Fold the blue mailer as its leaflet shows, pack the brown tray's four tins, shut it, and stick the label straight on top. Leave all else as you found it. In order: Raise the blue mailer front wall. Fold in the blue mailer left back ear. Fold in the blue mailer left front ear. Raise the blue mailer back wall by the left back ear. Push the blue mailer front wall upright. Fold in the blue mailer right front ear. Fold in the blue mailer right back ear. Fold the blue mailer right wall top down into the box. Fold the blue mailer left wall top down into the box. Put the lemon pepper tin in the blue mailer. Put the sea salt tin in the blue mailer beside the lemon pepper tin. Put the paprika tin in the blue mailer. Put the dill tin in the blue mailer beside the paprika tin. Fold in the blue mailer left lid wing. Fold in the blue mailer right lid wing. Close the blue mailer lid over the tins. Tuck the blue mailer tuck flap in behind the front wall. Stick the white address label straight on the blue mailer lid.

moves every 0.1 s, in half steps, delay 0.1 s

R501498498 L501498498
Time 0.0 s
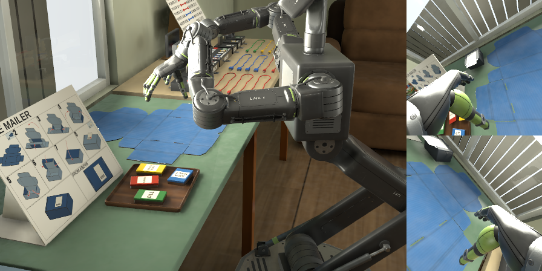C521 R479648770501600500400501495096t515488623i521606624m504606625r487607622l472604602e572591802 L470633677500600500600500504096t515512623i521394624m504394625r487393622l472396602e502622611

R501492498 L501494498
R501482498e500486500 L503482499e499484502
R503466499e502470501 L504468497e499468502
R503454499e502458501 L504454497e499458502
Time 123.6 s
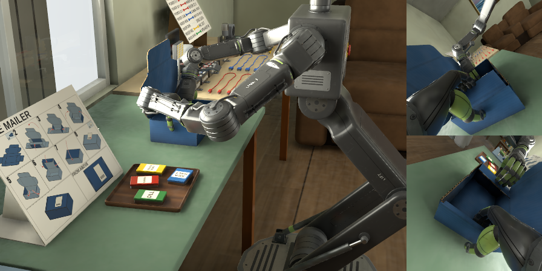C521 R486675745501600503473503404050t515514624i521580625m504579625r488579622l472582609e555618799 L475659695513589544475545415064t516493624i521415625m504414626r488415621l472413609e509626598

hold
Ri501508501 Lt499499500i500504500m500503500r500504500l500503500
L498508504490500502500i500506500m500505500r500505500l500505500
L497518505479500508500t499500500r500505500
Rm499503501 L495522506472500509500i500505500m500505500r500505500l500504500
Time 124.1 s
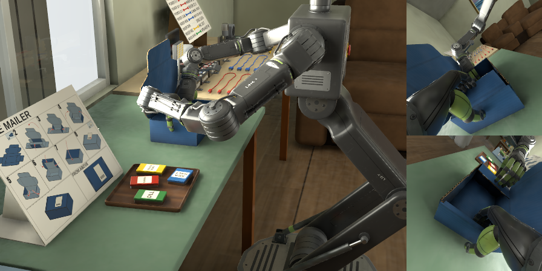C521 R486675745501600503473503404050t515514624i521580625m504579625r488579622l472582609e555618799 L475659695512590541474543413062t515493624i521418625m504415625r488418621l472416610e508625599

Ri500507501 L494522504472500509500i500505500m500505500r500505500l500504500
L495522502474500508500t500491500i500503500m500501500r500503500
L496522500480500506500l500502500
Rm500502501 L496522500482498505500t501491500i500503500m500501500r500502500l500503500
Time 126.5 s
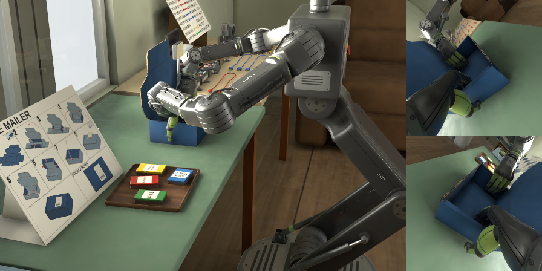C521 R486675744501600503474503404052t515514624i521582625m504581625r488579622l472582609e555618799 L472672690489598514470510405022t515470623i521433626m504433625r487435622l472438609e506620598

Lt501484495i499517495
Rm500499501 Lt501483494i499517494r500504499l499500500
Ri500499500
Lt502479493i500520493m501509497
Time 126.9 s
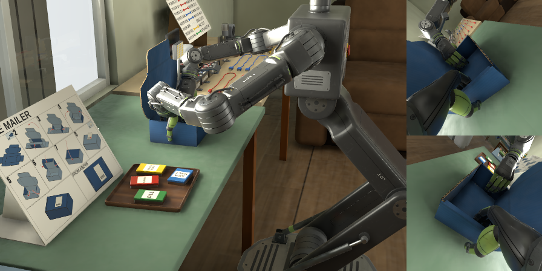C521 R486675744501600503473503404052t515514624i521581626m504581625r488579622l472582609e555618799 L472672690490598514470510405021t515469623i520434626m504434625r488435621l472438609e506620598

Ri500499500m500499501
Ri500499501 Lt502479493i500519494m500508498r500504499l501501500
R507532508i500499501 Lt502478492i499519494m500508498r500504499
Ri500499501 Lt502477491m500507498l501501500
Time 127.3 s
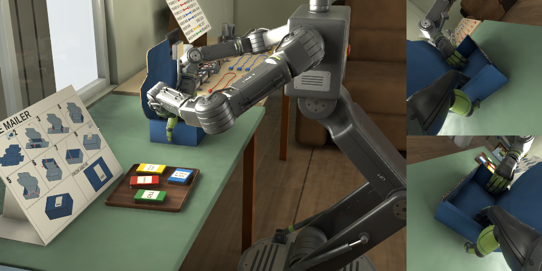C521 R486675744501600503474503404051t515514624i521580625m504579625r488579622l472582609e555618799 L472672689489598514470510405013t516466623i522439625m504438624r488438621l472438609e506620598

R509532509 Lt502476490i498518493m500507498r500503499
Rm500501501 Lt502476489i498515494m500505499r500501500l500501500
Lt503475489i499516494
Lt503473488i499517493m501506498r500501500
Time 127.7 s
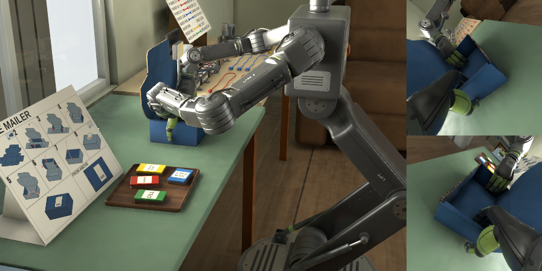C521 R486675744501600503474503404050t515514624i521579625m504578625r488579622l472582609e555618799 L471672689489598514471510405004t515463622i520444624m504443623r488441620l473439609e506620597

Lt504471486i499519492m501507497l500501500
Rm500502501 L501496507501500503500t502477490i499515494m500506498
L501496507503500512500t501492497i502506498m500502499
L501496507504500524500t501500500i502499500m500499500r500499500l500499500
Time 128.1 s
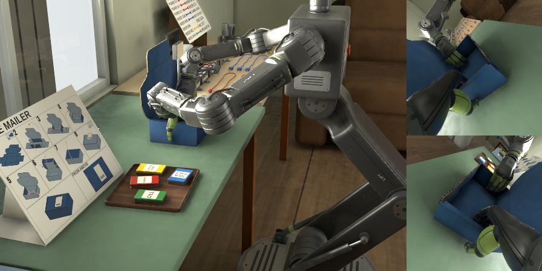C521 R486675744501600503473503404050t515514624i521579625m504579625r488579622l472582609e555618799 L472672689489598514471510405004t515463623i519445625m504444624r488442620l473440609e506620597

L501498507506498529500i501499500m500499500
L499498506507498532500r500501500
L499498506505500531500
Ri499499500 L501500507505500531500
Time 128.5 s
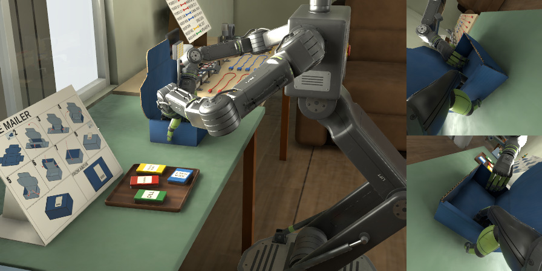C521 R486675744501600503473503404050t515514624i521580626m504579625r488579622l472582609e555618799 L471672690470594517470508405008t517466624i522443625m504443624r488441620l473440609e509620593

L500500504505498531500t498496499
L500500504505498531500t498495498
Ri500498501m501502501 L499500506507500532500t498494498
L499502506506500529500
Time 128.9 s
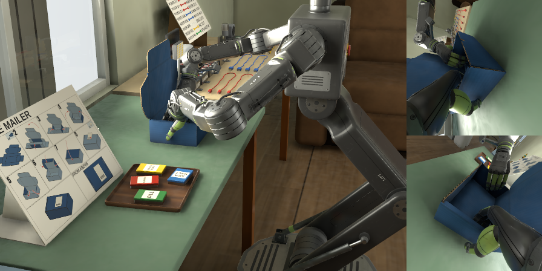C521 R486675744501600503473503404050t515514624i521580625m504579625r488579622l472582609e555618799 L470672690449584520470504405008t516467624i522444625m504443624r488443620l473439609e512621589

Rm501503501 L499508506503500517500t498493498
L499514506501500507500
L499518506t498492498
L500524504t499492497
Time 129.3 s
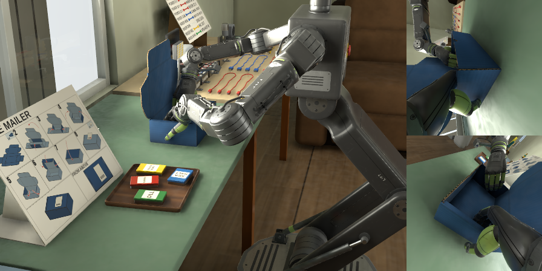C521 R486675744501600503473503404050t515514624i521580626m504579625r488579622l472582609e555618799 L470672690438575522470503405008t515466623i522444625m504443624r488443620l473439609e516624588

L500524504t499491497
R507534508 Lt500490497
Lt501489497
Lt502488497
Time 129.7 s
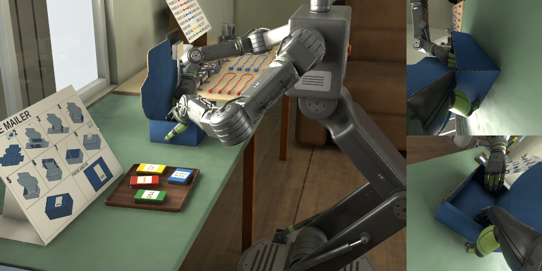C521 R486675744501600503473503404050t515514624i521580626m504580625r488579622l472582609e555618799 L470673690439576522470503405009t513467623i522444625m504443624r488443620l473439609e515624588

Ri500498500
L498520504t503487496
R506526510t500505500i500494500m500496500r500496500l500495500 L498518504501502503500t502497500i499499500m500498501r500501502l500503500
R506480510i500495500m500495500 L496504500499502497500t503491498i498504498m500500501r500504502l500505500
R506426510504500495500m500495500 L493488497498502495500t504478492i498511495m500504498r500504501
R502380510499506502500t500503500i501499500m500499500 L495486497499502497500t506465483i499519492m500509496r501506498
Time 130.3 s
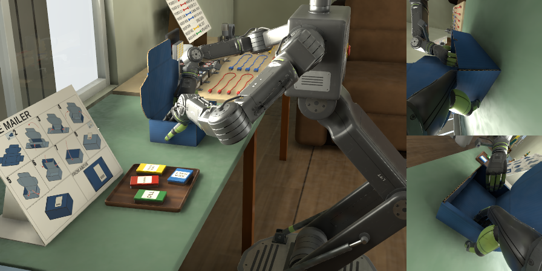C521 R487672745503600505473505404042t515518624i520575625m504576625r488576622l472578609e555617800 L470673690441578521470503405007t514465623i521444624m504442625r487444622l472443609e515623588

R514374518499512502500t501513498i500494499m500497499e516442532 Lt506464481i499520491m500509496r501508496l501502500
R539404548499532502500t500504500i500497500m500498500e557450552 L506494496t505464481i496520491
R561434582499552502500t500497500i500501500m499500500e602460566 L505496498m501507497
R572452601499562502500e625462564 L515496505t503469484i497520491m501506497r501506498l500502499
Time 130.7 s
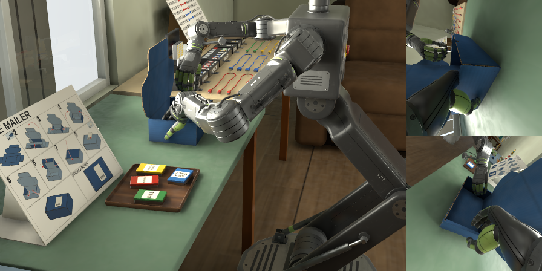C521 R491649752502600504457504410032t515526624i521572625m504573625r488575622l472577609e561606807 L469671689442578521469502405003t516463623i522444625m503445624r488446621l473445609e514622588

R573456603499564502500i500502500m500501500 L531498510t502474488i498517493m501505498r501504498
R573458599499562502500 L536498508t501478491i499515494m500504499
R574456600498564499500 L535498506t501482493i500513495m500503499l500499500
R573454599498564499500 L523498502503502499500t500484494i501511495m500502499r500503499
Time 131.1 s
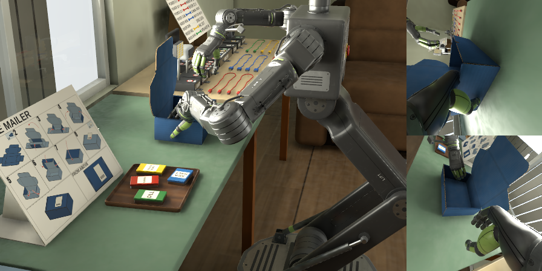C521 R507640774501600502421502439040t515520624i521574625m504574625r488575622l472577609e589598819 L475671691442578521469502405004t515463623i520444625m504444624r488446621l473445609e515623587

R567460592499558502500 Lt500487495i499510496r500502499
R542474556499536502500 L501500498500500500500t499488496m500501500
Lt500487495
R498498499501502498500 Lt500483494i500512495m500503499
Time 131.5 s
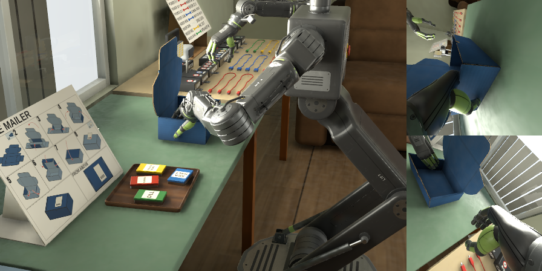C521 R518633790501600500405501470040t515519624i521574625m504574625r488575622l472577609e612591819 L477671692442578522468503405005t514464623i520444625m504444625r488445621l473444609e516624587

L498498499t501482493i500513495
Lt501481492
hold
Lm501503498
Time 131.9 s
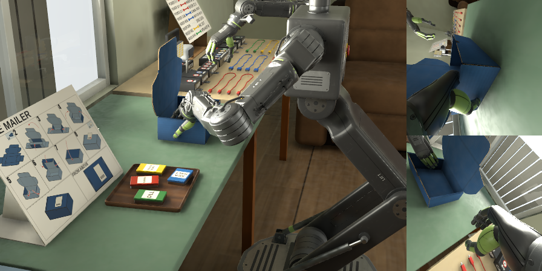C521 R518633790502600501405502470040t515519624i521574625m504574625r488575622l472577609e611591819 L477671692442579522468503405004t514464623i522444625m504444625r488445622l473444609e516624587

Lt500482493
R502498496 L502500496
hold
Lt500481493i498514494
hold
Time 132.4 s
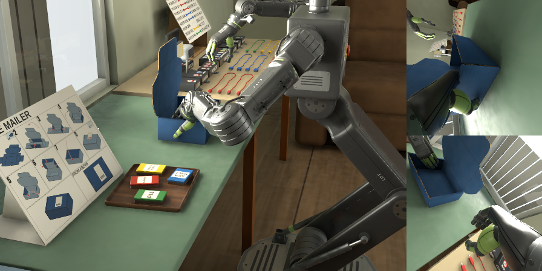C521 R518633789502600501405502470040t515519624i521574625m504574625r488575622l472577609e611591819 L477671691442579522468503405004t514464623i522444625m504444624r488445621l473444609e516624587

hold
Lt500490497i500507498m500502500r500502499
Lt501500500i501500500m500501500r500501500
Lt501502500i501498500m500498500r500498500l500498500
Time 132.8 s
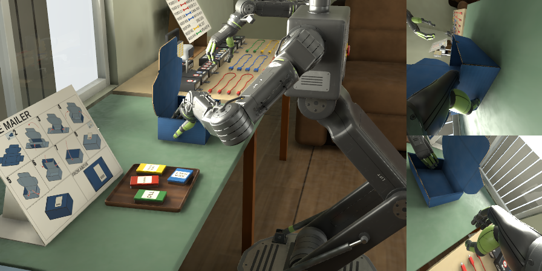C521 R518633789502600501405502470040t515519624i521574625m504574625r488575622l472577609e611591819 L477671691442579522468503405005t514464623i520444625m504444624r487445621l473444609e516624587

Lt500504500i501496500m500496500r500495500l500495500
Lt500510500i500487500m500489500r500488500l499490500
Lt500523500i500477499m500482500r500477500l500476501
Lt500531501i500469500m500471501r500471500l500468499
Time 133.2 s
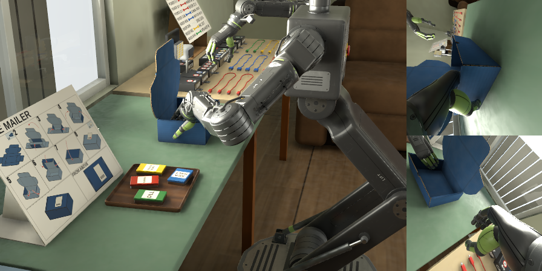C521 R518633789502600501405502470040t515519624i521574625m504574625r488575622l472577609e611591819 L477671691442579522468503405016t514469624i521438626m504439625r487439622l472439609e516624587

Lt501529501i500469500m500468501r501474501l500473497
Lt500519500r500479500l500482495
Li500492499m500488499r500487499l500490496
Lt500503499l500495498
